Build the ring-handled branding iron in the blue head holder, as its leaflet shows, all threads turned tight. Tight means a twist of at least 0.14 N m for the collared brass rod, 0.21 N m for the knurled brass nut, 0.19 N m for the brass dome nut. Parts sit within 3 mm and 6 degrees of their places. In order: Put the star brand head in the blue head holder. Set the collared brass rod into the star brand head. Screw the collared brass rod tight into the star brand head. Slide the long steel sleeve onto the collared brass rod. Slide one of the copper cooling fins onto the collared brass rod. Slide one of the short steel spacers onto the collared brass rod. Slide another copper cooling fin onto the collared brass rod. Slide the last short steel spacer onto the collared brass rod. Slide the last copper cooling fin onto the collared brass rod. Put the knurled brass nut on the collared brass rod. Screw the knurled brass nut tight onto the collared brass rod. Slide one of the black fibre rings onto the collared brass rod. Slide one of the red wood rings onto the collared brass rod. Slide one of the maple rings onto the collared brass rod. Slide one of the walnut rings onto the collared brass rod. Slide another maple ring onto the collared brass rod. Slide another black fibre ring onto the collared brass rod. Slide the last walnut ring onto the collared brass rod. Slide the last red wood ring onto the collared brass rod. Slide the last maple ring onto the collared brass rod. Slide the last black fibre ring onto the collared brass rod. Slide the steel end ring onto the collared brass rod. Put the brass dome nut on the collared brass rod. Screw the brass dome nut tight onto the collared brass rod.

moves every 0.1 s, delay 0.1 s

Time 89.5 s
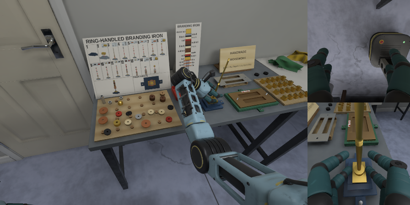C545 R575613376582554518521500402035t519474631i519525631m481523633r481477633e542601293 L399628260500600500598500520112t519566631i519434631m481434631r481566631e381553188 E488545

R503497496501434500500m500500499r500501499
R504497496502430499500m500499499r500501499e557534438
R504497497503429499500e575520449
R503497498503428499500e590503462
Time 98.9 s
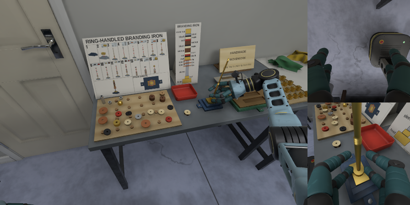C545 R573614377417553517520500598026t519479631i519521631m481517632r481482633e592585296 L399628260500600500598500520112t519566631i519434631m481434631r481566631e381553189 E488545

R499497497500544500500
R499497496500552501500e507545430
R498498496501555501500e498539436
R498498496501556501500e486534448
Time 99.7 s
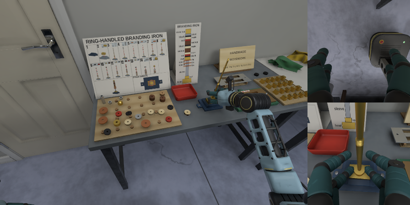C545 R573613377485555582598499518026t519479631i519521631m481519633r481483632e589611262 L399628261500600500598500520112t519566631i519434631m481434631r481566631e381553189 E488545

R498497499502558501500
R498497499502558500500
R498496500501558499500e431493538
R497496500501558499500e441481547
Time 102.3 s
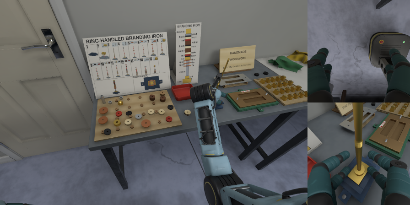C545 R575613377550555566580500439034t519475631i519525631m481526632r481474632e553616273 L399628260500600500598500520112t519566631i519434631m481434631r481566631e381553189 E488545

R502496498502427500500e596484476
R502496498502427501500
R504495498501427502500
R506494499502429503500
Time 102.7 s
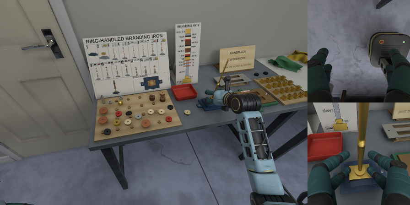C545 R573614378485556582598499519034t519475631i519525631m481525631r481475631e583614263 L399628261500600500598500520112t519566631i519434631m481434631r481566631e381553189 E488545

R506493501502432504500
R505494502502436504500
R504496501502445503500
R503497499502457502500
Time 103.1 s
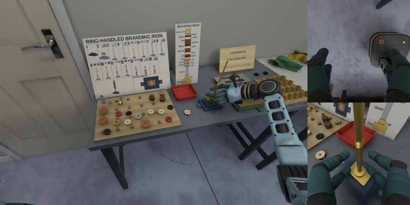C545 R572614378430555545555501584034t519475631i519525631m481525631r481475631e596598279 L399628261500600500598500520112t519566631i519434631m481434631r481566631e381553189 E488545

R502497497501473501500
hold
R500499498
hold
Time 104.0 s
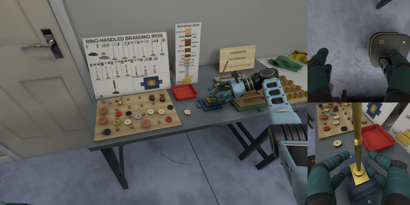C545 R573614377416553515518500598034t519475631i519525631m481525631r481475631e592583297 L399628260500600500598500520112t519566631i519434631m481434631r481566631e381553188 E488545

Rt500503500m500492500r500508500
Rm500491500r500508500
Rm500490499r500509499
Rm500490498r500509499
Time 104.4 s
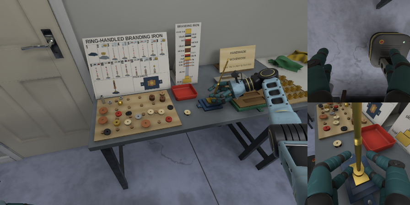C545 R573614377416553515518500598026t519479631i519521631m481518632r481482632e592583297 L399628260500600500598500520112t519566631i519434631m481434631r481566631e381553189 E488545

Rr500510498
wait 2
R500499499500509500500
R500498498500519500500
R500498497500532500500e516547446
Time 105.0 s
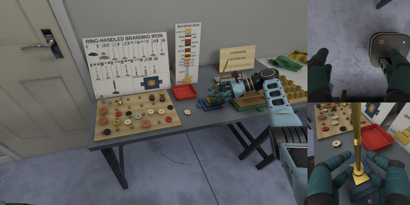C545 R573614377418553519523501597026t519479631i519521631m481517632r481482633e592584296 L399628260500600500598500520112t519566631i519434631m481434631r481566631e381553189 E488545

R500497497500542500500
R500497496500549501500
R499497496501552501500e500537437
R498498496502553501500e490533447
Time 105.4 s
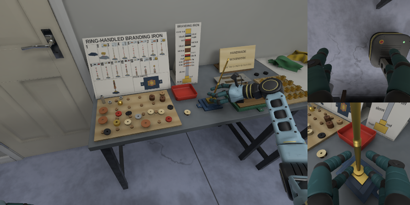C545 R573613377433555550560500580026t519479631i519521631m481517633r481482633e597599277 L399628261500600500598500520112t519566631i519434631m481434631r481566631e381553189 E488545

R498498497502554501500e477531461
R498498498502554501500
R498497498502554501500
R499497499502554501500
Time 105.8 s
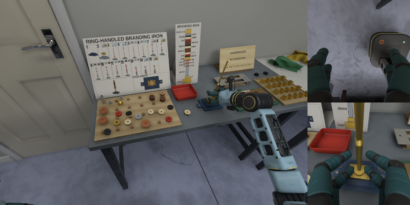C545 R573614377480555581597500524026t519479631i519521631m481518633r481483633e591610262 L399628261500600500598500520112t519566631i519434631m481434631r481566631e381553189 E488545

R499497499502555500500
R499497499501555500500
R498497499501555500500e429500533
R498498500501553499500
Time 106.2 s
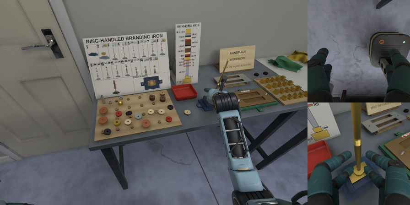C545 R575613377525554580595500470026t519479631i519521631m481517633r481482633e569618266 L399628261500600500598500520112t519566631i519434631m481434631r481566631e381553189 E488545

R498498500501550499500
R498499500501541499500
R499499500500531499500
R499499499500518499500
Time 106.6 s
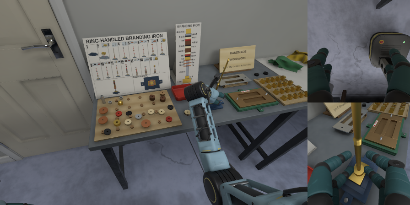C545 R575614377567554551560500420026t519479631i519521631m481518633r481483633e551614278 L399628260500600500598500520112t519566631i519434631m481434631r481566631e381553189 E488545

R500499499
R500499499500503500500
hold
hold
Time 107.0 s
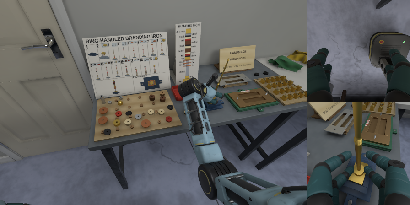C545 R575614377573553543551500414026t519479631i519521631m481518633r481483633e547611282 L399628260500600500598500520112t519566631i519434631m481434631r481566631e381553188 E488545

hold
R500499499500505500500
R500499499500511500500
R500499499500515500500
R500499499500515500500
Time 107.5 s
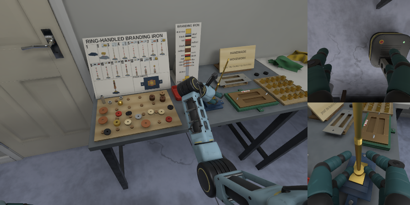C545 R575614377575553539546500411026t519479631i519521631m481518633r481483633e546609284 L399628260500600500598500520112t519566631i519434631m481434631r481566631e381553189 E488545

R500499499500511500500
hold
hold
hold
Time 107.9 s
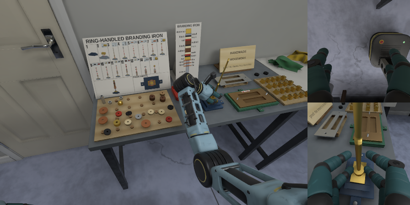C545 R575614376580553528533500406026t519479631i519521631m481518633r481483633e544606289 L399628260500600500598500520112t519566631i519434631m481434631r481566631e381553188 E488545

hold
R500499499500505500500
R500499499500510500500
R500499500500514500500
R500499500500515501500
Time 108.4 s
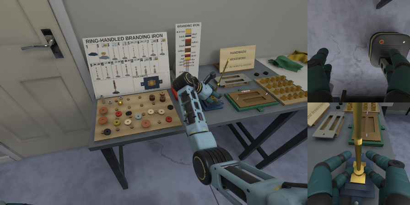C545 R575614376582553524528500404026t519479631i519521631m481517633r481482633e543604290 L399628260500600500598500520112t519566631i519434631m481434631r481566631e381553188 E488545

R500499499500511501500
hold
hold
hold
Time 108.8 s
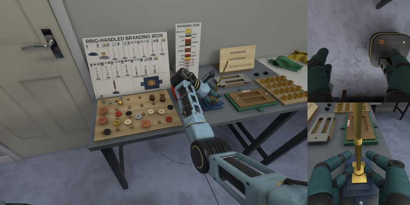C545 R575614376584553513515500401026t519479631i519521631m481518633r481483633e542599295 L399628260500600500598500520112t519566631i519434631m481434631r481566631e381553188 E488545

hold
Rm500495499r500505499
R501499499500499500500m500501500r500501500
R501499499500498500500t500498500i500502500m500502500r500498500
R501498499500496500500t500495500i500505500m500504499r500496499
R500497499500486500500m500510499r500490499
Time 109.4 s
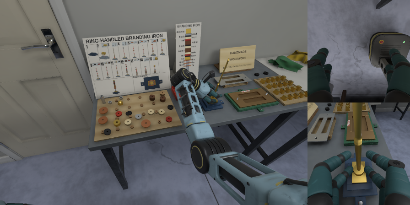C545 R575614376584553513516500401026t519479631i519521631m481519633r481481633e542599295 L399628260500600500598500520112t519566631i519434631m481434631r481566631e381553188 E488545

R500497498500473500500t500498500i500502500m500507499r500493499e513530470
R501497497500457501500m500503499r500496499
R502497497500443500500t500501500r500500499e537545441
R503497496501434500500r500501499
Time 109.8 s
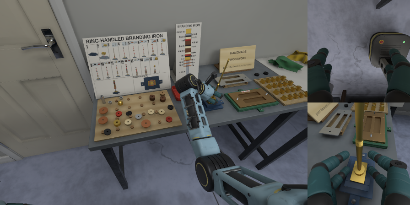C545 R575613377573555541548500413034t519475631i519525631m481526632r481474632e545608286 L399628260500600500598500520112t519566631i519434631m481434631r481566631e381553188 E488545

R503497497502430499500e566526442
R503498498502431499500
R502499499502434500500r500501500e586495465
R501500499502445501500m500499500
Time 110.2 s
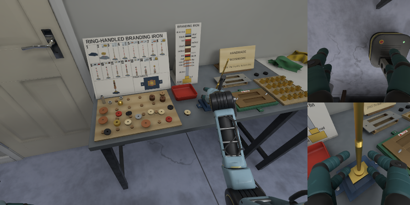C545 R574613377523555581596499473033t519476631i519525631m481525632r481475631e564618267 L399628261500600500598500520112t519566631i519434631m481434631r481566631e381553189 E488545

R501500499502458502500
R502499499502474502500
R502499500501487501500
hold
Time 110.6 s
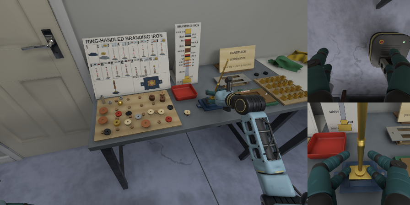C545 R573613377484553583598500519033t519476631i519525631m481524631r481476631e585614261 L399628261500600500598500520112t519566631i519434631m481434631r481566631e381553189 E488545

hold
R501500499
hold
hold
R502500499
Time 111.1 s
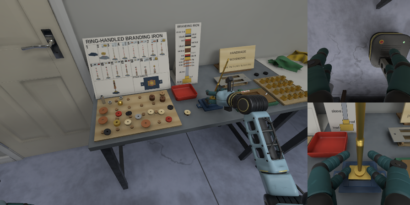C545 R573613377482553583598500521033t519476631i519525631m481524631r481476631e586613261 L399628261500600500598500520112t519566631i519434631m481434631r481566631e381553189 E488545

hold
hold
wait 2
Rt500503500i500496500m500494501r500506501
Rm500491500r500508500
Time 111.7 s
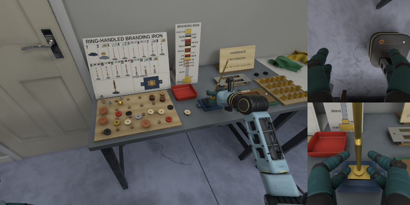C545 R574614377482553583598500521033t519476631i519525631m481524631r481476631e587613261 L399628261500600500598500520112t519566631i519434631m481434631r481566631e381553189 E488545

Rm500491500r500509500
Rm500490498r500510499
Rm500489497r500510498
Rm500488497r500511497
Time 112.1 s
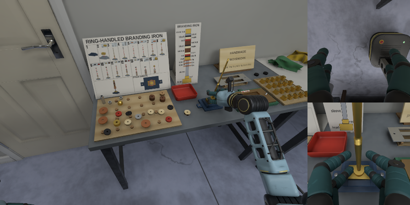C545 R574614377482553583598500521026t519478631i519521631m481518632r481483632e586613261 L399628261500600500598500520112t519566631i519434631m481434631r481566631e381553189 E488545

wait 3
R500500500500505500500
R500499500500511500500
R500499499500515500500
R500499499500515501500
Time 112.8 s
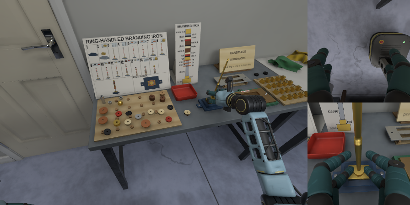C545 R574614378488553584599500514026t519479631i519521631m481517633r481483632e585614262 L399628261500600500598500520112t519566631i519434631m481434631r481566631e381553189 E488545

R500499499500511500500
hold
hold
hold
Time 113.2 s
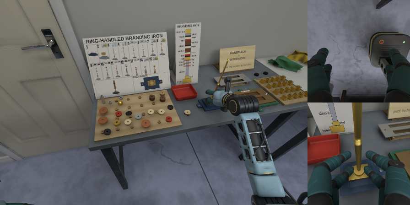C545 R574614377498553585600500502026t519479631i519521631m481517633r481483632e579616262 L399628261500600500598500520112t519566631i519434631m481434631r481566631e381553189 E488545

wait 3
R501500500
hold
hold
R500500500500508500500
R500499500500516500500
R499499500500525500500
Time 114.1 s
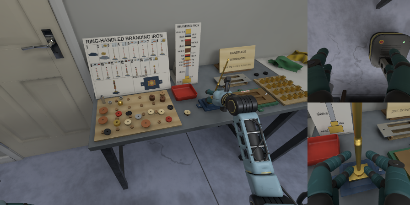C545 R574614378502553584600500498026t519479631i519521631m481517633r481483632e578616262 L399628261500600500598500520112t519566631i519434631m481434631r481566631e381553189 E488545

R499499500500530500500e459506512
R499500500501529500500
R500500500501524500500
R500500500501515500500
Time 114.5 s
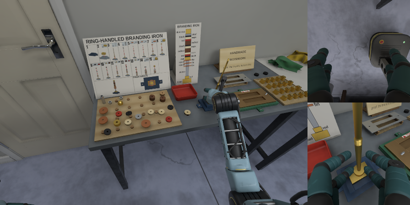C545 R575614378528553580594500467026t519479631i519521631m481518633r481483632e567618265 L399628261500600500598500520112t519566631i519434631m481434631r481566631e381553189 E488545

hold
hold
hold
hold
R501500500500506500500
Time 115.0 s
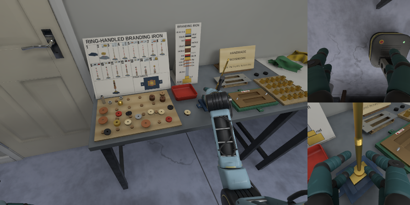C545 R574614378535553577591500458026t519479631i519521631m481518633r481483632e561618267 L399628261500600500598500520112t519566631i519434631m481434631r481566631e381553189 E488545

R500500500500511500500
R500500500500515500500
R500499500500515500500
R500499499500511500500
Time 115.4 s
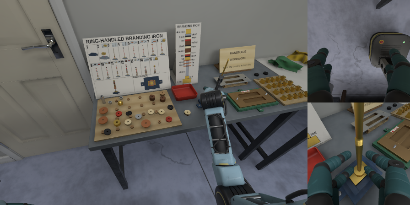C545 R575614378544553572585500448026t519479631i519521631m481518633r481483632e558618269 L399628261500600500598500520112t519566631i519434631m481434631r481566631e381553189 E488545

hold
hold
hold
hold
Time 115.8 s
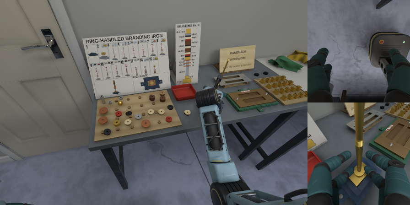C545 R575614377549553569581500442026t519479631i519521631m481518633r481483632e555617271 L399628260500600500598500520112t519566631i519434631m481434631r481566631e381553189 E488545

Rm500494498r500505499
R501500498500499501500m500499500r500499500
Rt500498500i500502500m500502500r500498500
R501499498500497500500t500495500i500505500m500504500r500496500
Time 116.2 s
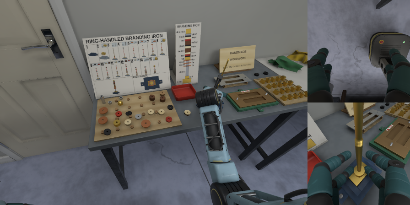C545 R575614377549553569581500442026t519479631i519521631m481519633r481483632e555617271 L399628260500600500598500520112t519566631i519434631m481434631r481566631e381553189 E488545

R501499499500489500500i500504500m500510498r500491499e514503494
R501499499500480500500t500499500m500507498r500493499
R502499499500470500500m500503498r500496499
R503499499500464500500e548500481
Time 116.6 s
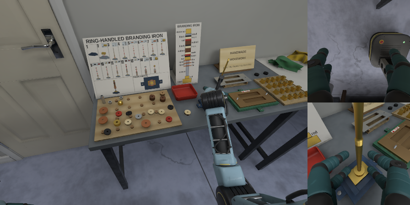C545 R575613377542553574587500451034t519474631i519525631m481526632r481475632e559618269 L399628260500600500598500520112t519566631i519434631m481434631r481566631e381553189 E488545

R503499499501465500500r500501500
R502500499501471501500m500499500r500501500
R501500499501482501500m500499500
hold
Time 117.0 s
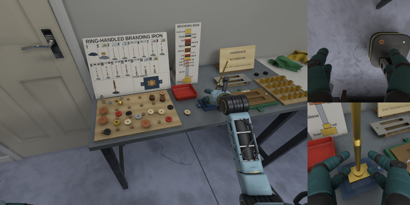C545 R574614378509553584599500490033t519476631i519525631m481526631r481475631e573618263 L399628261500600500598500520112t519566631i519434631m481434631r481566631e381553189 E488545

hold
hold
hold
Rt500505500i500494500m500494500r500506500
hold
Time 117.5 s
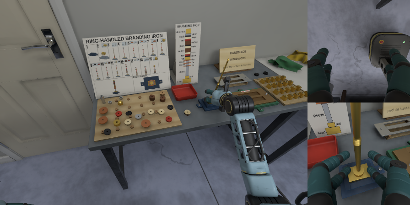C545 R574614378505553585600500494033t519476631i519525631m481525631r481475631e576617262 L399628261500600500598500520112t519566631i519434631m481434631r481566631e381553189 E488545

Rt500505500i500494500m500494500r500506500
Rt500503499i500495498m500495498r500505498
Rt500509497i500486495m500486495r500515495
Rt500514495i500479491m500479491r500522491
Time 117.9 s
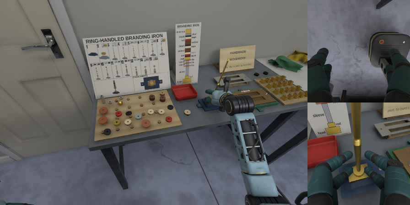C545 R574614378505553585600500494020t519482631i519518630m481518631r481481631e576617262 L399628261500600500598500520112t519566631i519434631m481434631r481566631e381553189 E488545

Rr500521491
Rt500494503i500509504m500500501r500500501
hold
Rt500492503m500500501
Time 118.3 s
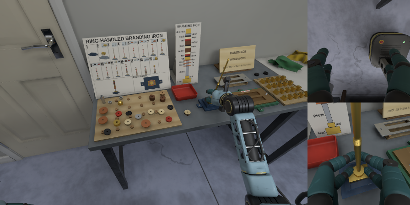C545 R574614378505553585600500494000t519490628i519505626m481517631r481482631e576617262 L399628260500600500598500520112t519566631i519434631m481434631r481566631e381553189 E488545

Rr500502499
hold
Rr500503499
Rt500503499i500496499m500494498r500506498
Rt500507498i500490497m500489496r500511496
Rt500510497i500485494m500483494r500517494
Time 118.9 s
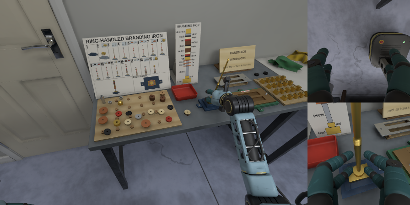C545 R574614378505553585600500494018t519483631i519517631m481518632r481481631e576617262 L399628261500600500598500520112t519566631i519434631m481434631r481566631e381553189 E488545

Rt500508496i500487494m500483493r500518493
Rt500495502i500507502m500498500r500503500
Rt500493503
Ri500510504
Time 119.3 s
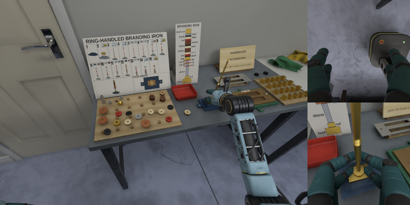C545 R574614378505553585600500494000t519490628i519506627m481517631r481482631e576617262 L399628260500600500598500520112t519566631i519434631m481434631r481566631e381553189 E488545

Rm500497499r500505499
Rt500501500i500501501r500504499
Rt500504498i500495498m500491497r500509497
Rt500509496i500488495m500485494r500515494
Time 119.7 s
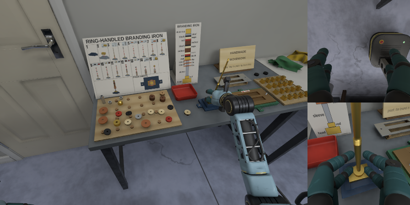C545 R574614378505553585600500494014t519485631i519515631m481518632r481481632e576617262 L399628261500600500598500520112t519566631i519434631m481434631r481566631e381553189 E488545

Rt500511495i500483492m500479491r500521491
Ri500486494
Rt500504499i500492497r500520492
Rt500498501i500502501m500489496r500511496
Rt500495502i500506502m500494498r500506498
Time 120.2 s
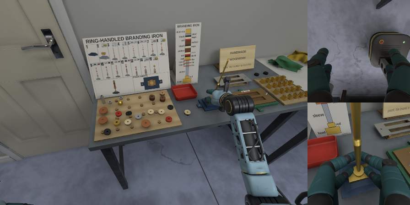C545 R574614378505553585600500494000t519492628i519505627m481517631r481482631e576617262 L399628260500600500598500520112t519566631i519434631m481434631r481566631e381553189 E488545

Rt500494503i500509504m500497500r500504500
Rm500496500r500506500
Rm500495499
Rm500494499r500508499
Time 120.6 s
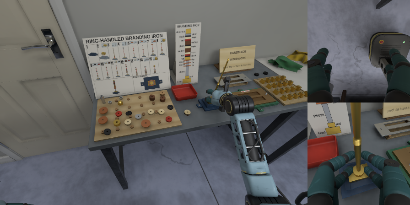C545 R574614378505553585600500494010t519486631i519513631m481518632r481482632e576617262 L399628261500600500598500520112t519566631i519434631m481434631r481566631e381553189 E488545

R501500500m500493499r500508498
Rm500492498r500509497
Rm500491498r500510497
Rm500491497
Rm500490497r500511496
Rm500489497
Rm500489496r500512495
Rm500488496r500513495
hold
Rm500487496r500514495
Rm500487495r500515494
Rm500486495
Rr500516494
Rm500485494r500517493
hold
Rm500484494r500518493
hold
R501499499500502500500m500483493r500519492
R500499499500507500500r500520492
R500499499500512500500
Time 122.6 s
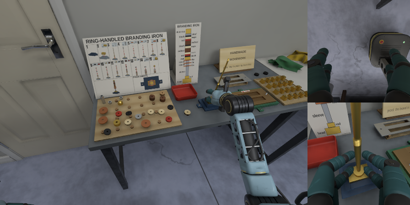C545 R574614378506553585600500493011t519486631i519514631m481517632r481483632e576617262 L399628261500600500598500520112t519566631i519434631m481434631r481566631e381553189 E488545

R500499499500515500500m500482493r500521492
R500499499500514500500m500481492r500521491
Rr500521491
Rm500480491r500521491
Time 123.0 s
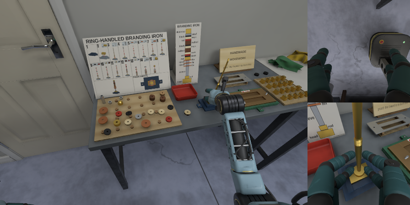C545 R574614378519553583598500478011t519486631i519514631m481518632r481484631e569618264 L399628260500600500598500520112t519566631i519434631m481434631r481566631e381553189 E488545

Rm500479491r500521491
Rm500478490r500522491
hold
R502499499500501500500m500477489
R502500499500506500500m500476489r500523491
R501500500500511500500
